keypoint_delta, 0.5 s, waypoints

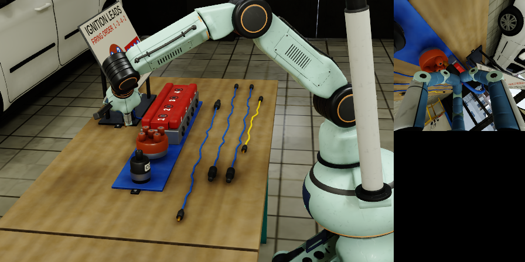R -229 580 1410, -12 71 69, -25 -70 67, 2, tips 0 -8 128, 10 3 134, -10 1 134. Base. Camera 770, -1 42 91, 100 3 0

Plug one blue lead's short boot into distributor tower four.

R547541520475444545478444531t500505498i481492484m520494484 B500500500
